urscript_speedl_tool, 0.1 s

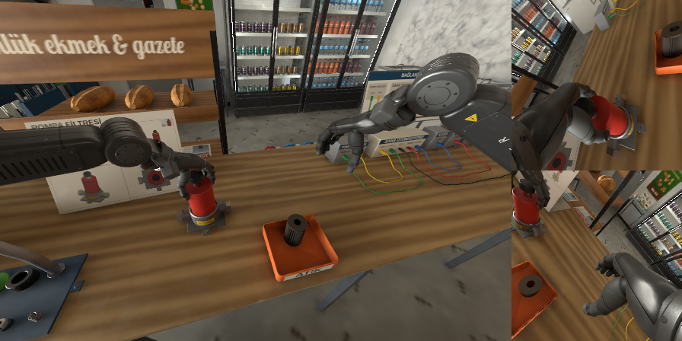R 208 255 356, 0 100 0, -54 0 84, 75, tips 15 2 125, 21 92 125, 4 92 126, -13 92 122, -28 94 108. L -158 360 346, 0 100 0, -62 0 -79, 68, tips 15 -7 125, 21 -90 125, 4 -91 125, -13 -85 122, -27 -86 109. Base. Camera 499, 1 64 77, 100 -2 0

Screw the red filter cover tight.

speedl(in_tool([0.003, 0.001, -0.001, 0.00, 0.00, 0.00]), a=5) # right
rq_move(54) # right
set_thumb([0.000, 0.000, 0.000]) # right
set_index([0.000, 0.000, 0.000]) # right
set_middle([0.000, 0.000, 0.000]) # right
set_ring([0.000, 0.000, 0.000]) # right
set_little([0.000, 0.000, 0.000]) # right
speedl(in_tool([-0.007, 0.007, 0.005, 0.00, 0.00, 1.46]), a=5) # left
rq_move(113) # left
set_thumb([0.000, 0.000, 0.000]) # left
set_index([0.000, 0.000, 0.000]) # left
set_middle([0.000, 0.000, 0.000]) # left
set_ring([0.000, 0.000, 0.000]) # left
set_little([0.000, 0.000, 0.000]) # left
set_base([0.000, 0.000, 0.00])
